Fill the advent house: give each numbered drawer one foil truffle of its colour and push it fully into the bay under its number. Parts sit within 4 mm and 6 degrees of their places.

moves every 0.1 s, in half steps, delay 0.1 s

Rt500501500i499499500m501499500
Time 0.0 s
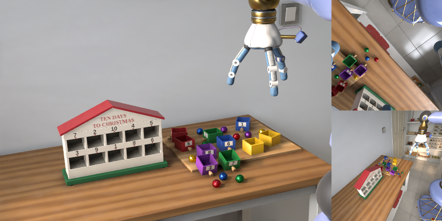C519 R555586551500600501422501437142t500418647i571541647m429541647e587540477

Ri496498501m504498501
Rt500519506i486492505m514492505
Rt500524507i486492504m514492504
Rt500524506i488493503m512493503
Rt500528502i493496501m507496501
Rt500531497i494497500m506497500
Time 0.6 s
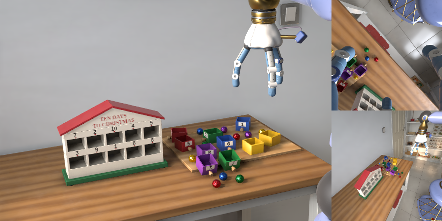C519 R555586551500600501422501437110t500441653i556533651m444533651e587540477

Rt500531495i495497500m505497500
Rt500530490i495497499m505497499
Rt500528487i495497499m505497499
Rt500526485i495497499m505497499
Rt500524482i495497499m505497499
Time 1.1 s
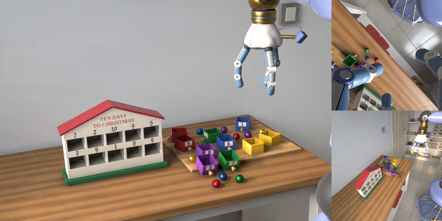C519 R555586551500600501422501437064t500490644i548528650m452528650e587540477

Rt500521480i495497499m505497499
Rt500517481i495497498m505497498
R500494500t500514484i496498498m504498498
R500480500t500509483i496498498m504498498e500482500
R500464500t500505491i497498498m503498498e500464500
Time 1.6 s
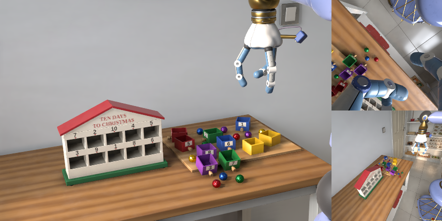C519 R555586551500600501422501437061t500523616i540523648m460523648e587540477

R500456500t500501496i498499499m502499499e500456500
R500460500t500499497e500458500
R500472500t500499497e501466498
Rt500500496
Rt500500496
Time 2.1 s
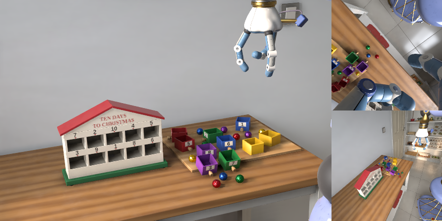C519 R555576551500600501422501437059t500527604i537522647m463522647e587530477

Rt500500496
hold
hold
B501500499
Rt500500501 B506499494
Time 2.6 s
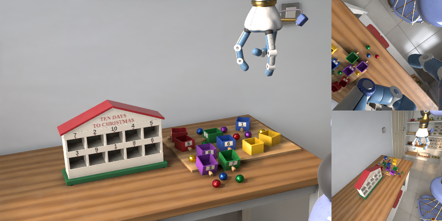C519 R555576551500600501422501437059t500527599i537522647m463522647e587530477

Rt500501501 B514497486
Rt500501502 B522495477
Rt500501502 B530493468
Rt500500502 B536491461
B541490457
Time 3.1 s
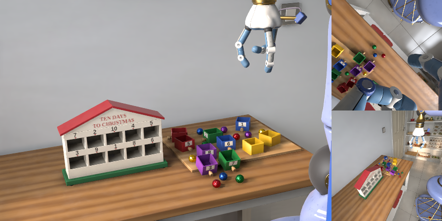C519 R558576561500600501418501442060t500528601i537522647m463522647e584530485

B544489454
B545489453
B545489453
B541490457
B538491461
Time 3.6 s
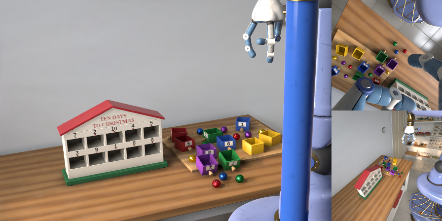C519 R566576588500600501410501457060t500528602i537522647m463522647e579529508

B531493468
B524495475
B515497483
B507498493
hold
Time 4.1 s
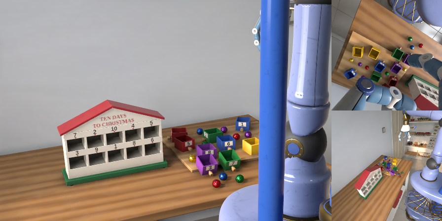C519 R574576604500600500406501467060t500528602i537522647m463522647e579529523

hold
hold
hold
hold
R493516500502510501500
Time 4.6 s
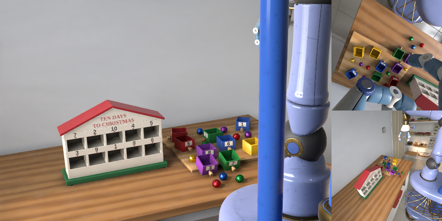C519 R574576604500600501406501467060t500528602i537522647m463522647e579529524

R484534501503524502500
R472560501506540502500
R460582502509554505500
R453600502510566507500
R449612504510572510500
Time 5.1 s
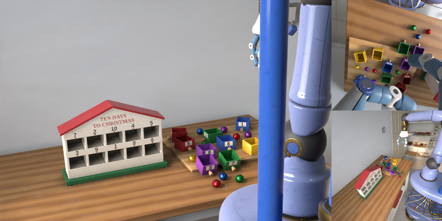C519 R567591605499600506400499500060t500528602i537522647m463522647e582530521

R448616503510572513500
R449618501510572513500
R452618501509570515500
R452618503509566515500
R453620502508564516500
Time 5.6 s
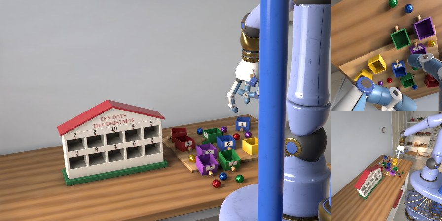C519 R554623606495599515422487561060t500528602i537522647m463522647e578529522

R454620500507562518500
R459612501507556518500
R465598503506548515500
R479572501504532511500
R492548501504516505500
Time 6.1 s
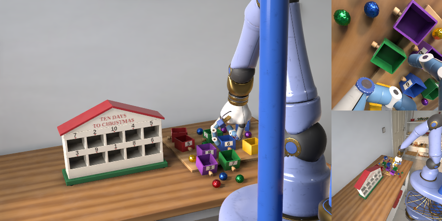C519 R543652607492597523463476590060t500528602i537522647m463522647e561532535

R498524499503506502500
hold
hold
hold
hold
hold
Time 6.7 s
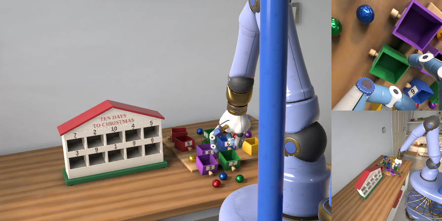C519 R542657606492596525467474591060t500528602i537522647m463522647e557533539

R500498503
hold
R499500502
hold
hold
hold
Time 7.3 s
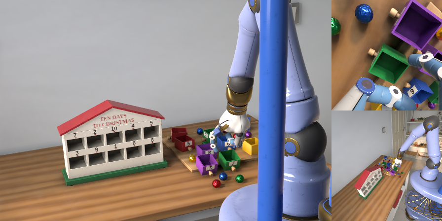C519 R542657607492596525467474591060t500528602i537522647m463522647e557533539

R502510497500500503500
R505522494
R508528493
R504530495
R501522498
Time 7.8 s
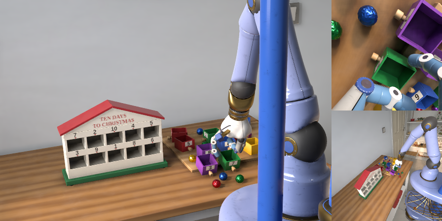C519 R543661606491596525468473591060t500528602i537522647m463522647e557534542

R501514498
R501506498503500500500
hold
R500498500500500500500
hold
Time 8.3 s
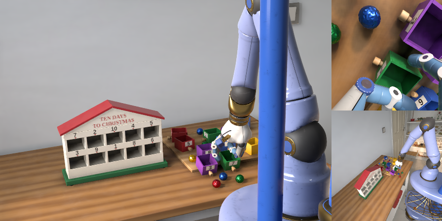C519 R543664606491596526468472590060t500528602i537522647m463522647e557535545

hold
Ri491495500m509495500
Ri492495501m508495501
Ri492495500m508495500
Ri492495500m508495500
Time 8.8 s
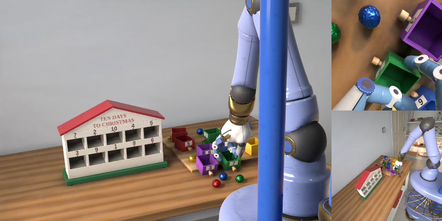C519 R543664606491596526468472590051t500528602i532518647m468518647e557535545

Ri490495499m510495499
hold
Ri491498499m509498499
hold
hold
R499486502496500499500
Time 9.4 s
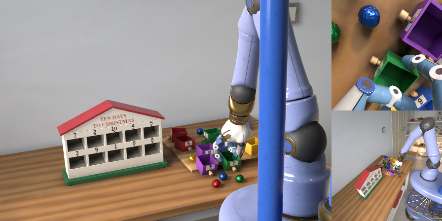C519 R543664606491596526468472590049t500528602i531516648m469516648e557535545

R497468500491500498500
R493440502488500496500
R484424501482500494500e500490460
R450436492479500491500
R412456483477500490500
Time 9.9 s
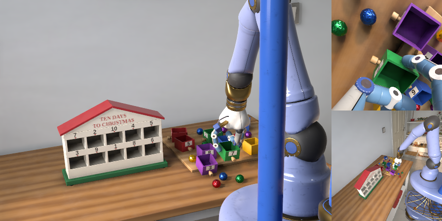C519 R542652605493598518467481592049t500528602i531516649m469516649e557533538

R391474477477500490500
R387484476480500493500
R387494473488500496500
R386504471
R389512470
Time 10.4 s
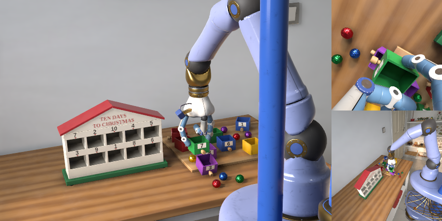C519 R515646599500600501466499594049t500528602i531516649m469516649e544537538

R395520472499500502500e441528495
R416540478
R438560485
R468564493
R490556497
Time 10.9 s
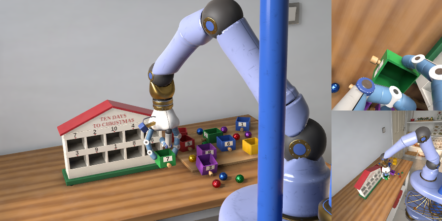C519 R490654593501600500466501594049t500528602i531516649m469516649e529545538

R500538500
R502524501
hold
hold
hold
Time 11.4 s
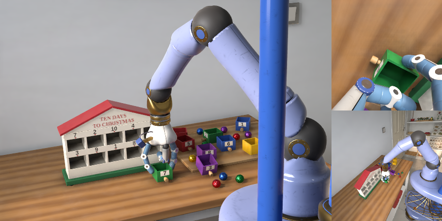C519 R489664593500600500466500594048t500528602i531516649m469516649e524549541

R500500500
Ri508504500m492504500
Ri510506500m490506500
Ri510506500m490506500
Ri505504499m495504499
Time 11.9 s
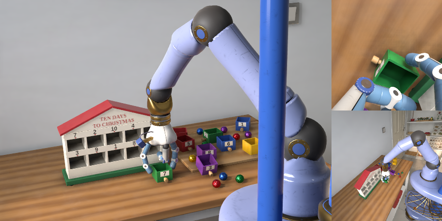C519 R489664593500600500466500594059t500528602i538520649m462519649e525549541

Ri500501499m500501499
Ri497500499m503500499
Ri497500499m503500499
hold
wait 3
R500482500
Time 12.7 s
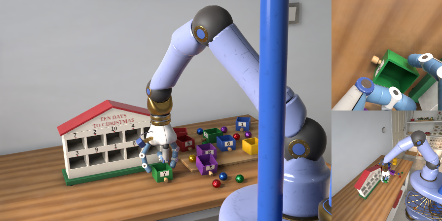C519 R489664593500600500466500594060t500528602i537522647m463522647e525549541

R506464499502500501500
R535456504508500503500
R567456511514500505500
R599464516518500506500
R617478519522500507500
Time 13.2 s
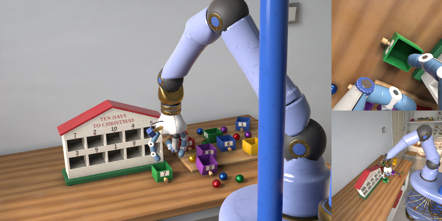C519 R499654595496600507466492594060t500528602i537522647m463522647e533542537

R615492518524500505500
R605502515521500506500
R571514512515500504500
R540522508509502502500
R516516502
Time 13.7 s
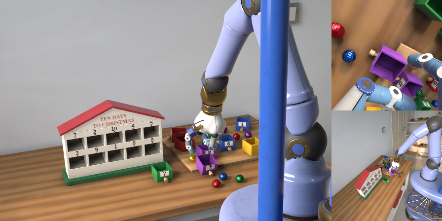C519 R524654599491597524467474591060t500528602i537522647m463522647e552533533

R507506500501500498500
hold
hold
R499512502
R499524502503500500500
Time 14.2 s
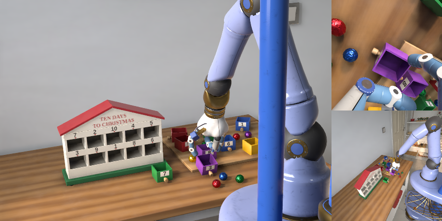C519 R525656599491596525467473591060t500528602i537522647m463522647e552534534

R499534502
R498534499502500501500
R500526500
R500514500
R501506498
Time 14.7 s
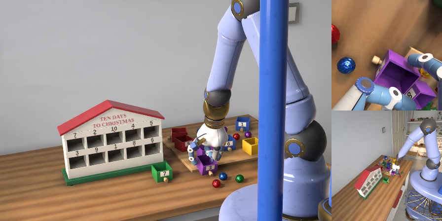C519 R525664599491596526468472590060t500528602i537522647m463522647e547536539

hold
hold
hold
Ri491495500m509495500
hold
Ri491495500m509495500
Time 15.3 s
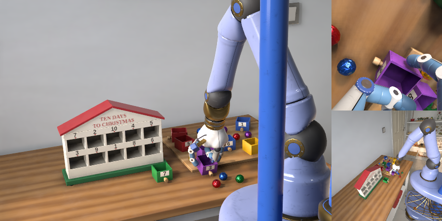C519 R525664599491596526468472590054t500528602i533519647m467519647e547536540

Ri491495499m509495499
Ri490495499m510495499
hold
R500500500i491498499m509498499
hold
hold
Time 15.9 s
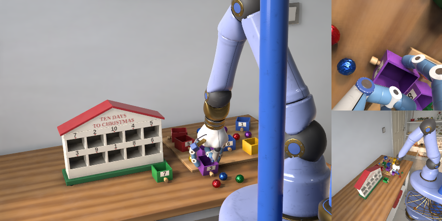C519 R525664599491596526468472590049t500528602i531515648m469515648e547536540

R500484500498500499500
R497464500494500498500
R489436501485500496500
R477420500480500493500
R442434490479500491500e483500482
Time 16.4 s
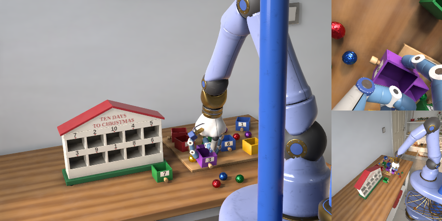C519 R523654599493598519467479592048t500528602i531515649m469515649e550534536

R405460480479500491500
R383478475477500490500
R380486473478500493500
R382496470487500497500
R382504467
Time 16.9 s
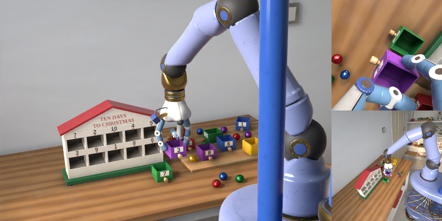C519 R497646593500600501466499594048t500528602i531515649m469515649e538539535

R382510467
R388518469
R405540475
R426560481e440548499
R456566489
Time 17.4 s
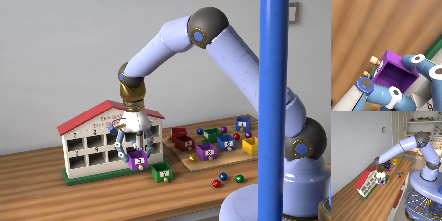C519 R469652585501600500466500594048t500528602i531515649m469515649e522549535

R485558496
R500542500
R502526501
R500514500
hold
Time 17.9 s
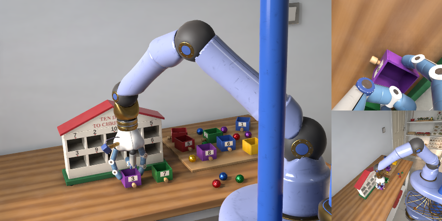C519 R465664584500600500466500594048t500528602i531515649m469515649e514556536

hold
hold
Ri508504500m492504500
Ri510506500m490506500
Ri510506500m490506500
Ri505504499m495504499
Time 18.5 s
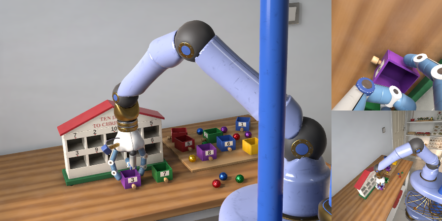C519 R465664584500600500466500594056t500528602i536518649m464518649e514556536

Ri500501499m500501499
Ri497500498m503500498
hold
hold
hold
hold
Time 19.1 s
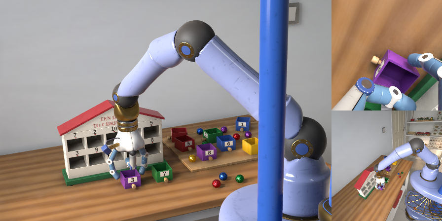C519 R465664584500600500466500594060t500528602i537521647m463521647e514556536

R500480500t500500499
R507462500500502500500
R539456502502518497500t500500501
R576460503506534495500t500500501
R604468502509548495500
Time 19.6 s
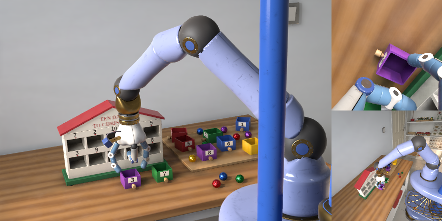C519 R469658584500600501471499596060t500528602i537521647m463521647e518552535

R623476504510556493500
R630484504512560491500t500500499
R633492504513562493500e550466465
R636500504515562494500e547472468
R632506503516560495500t500500501e542476475
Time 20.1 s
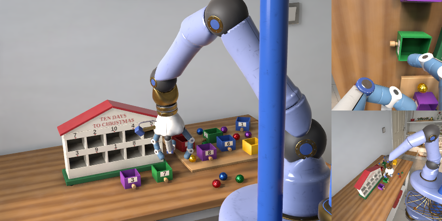C519 R500652586507599509521489597060t500528602i537521647m463521647e533540526

R624510502515556497500e535482481
R610514504514550498500
R576522503511534499500
R544524501508520496500t500500499
R520516500
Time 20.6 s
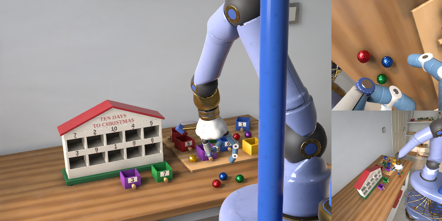C519 R530655587513598517561478576060t500528603i537521647m463521647e541536522

hold
R502502501500500500500
Rt500500501
R500500500
Ri496498500m504498500
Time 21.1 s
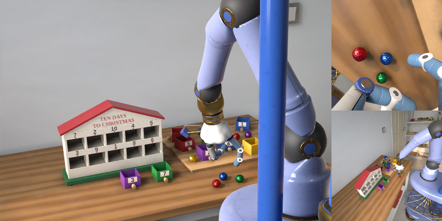C519 R533657587515597518564476573060t500528602i537521647m463521647e539536523

Rt500500499i497499501m503499501
Ri497499501m503499501
Ri497499501m503499501
Rt500500501i496498500m504498500
Rt500500501i496498500m504498500
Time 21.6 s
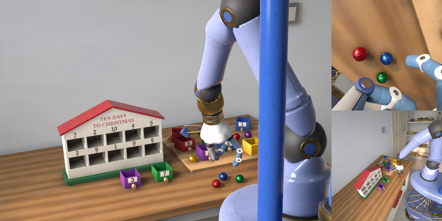C519 R533657587516597518564476573055t500528602i534520647m466520647e539536522

Ri496497500m504497500
Ri496497500m504497500
Rt500500499i496497500m504497500
Ri496498500m504498500
Ri496498500m504498500
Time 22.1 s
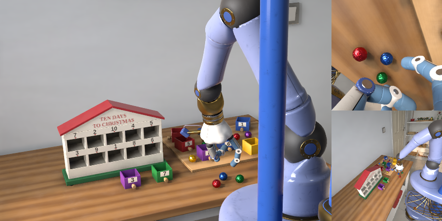C519 R533657587516597518564476573046t500528602i528516647m472516647e539536522

Ri496498499m505498499
Rt500500501i496498499m504498499
R500502500
R499514502i498499500
R499528502t500500499m501499500
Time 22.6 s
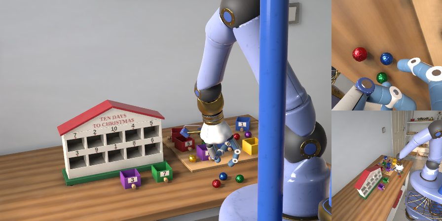C519 R533658587515597518564476573037t500528603i523513647m478513647e539537522

R497538500
R500540500
R500528500t500500501
R500516500
hold
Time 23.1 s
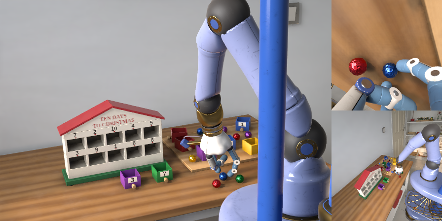C519 R532666587516597518564476573036t500528602i522513647m479512647e532540527

R500502500
Rt500500499
hold
Ri498498501m503499501
Rt500500501
Rt500500501i497499501m503498501
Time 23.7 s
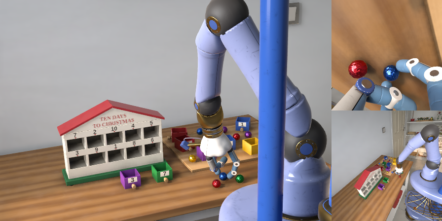C519 R532667587516597518564476573035t500528602i521512647m480512647e532541528

Ri497499500
Rm502498501
Rt500500499i497498500m503498500
hold
Rm503499500
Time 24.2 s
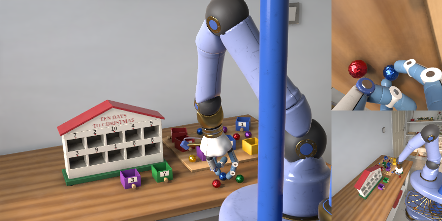C519 R532667587516597518564476573031t500528602i518510648m482510649e532541528

Ri497499500m503499500
Rt500500501
hold
hold
hold
R500484500
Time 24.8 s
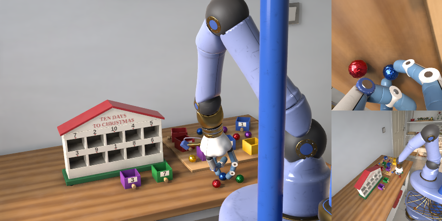C519 R532667587516597518564476573030t500528603i518510649m482510649e532541528

R502462501i498500500m502499500
R504436505
R504422518
R507434556500498500500m502500499
R513458598501496498500i498499499
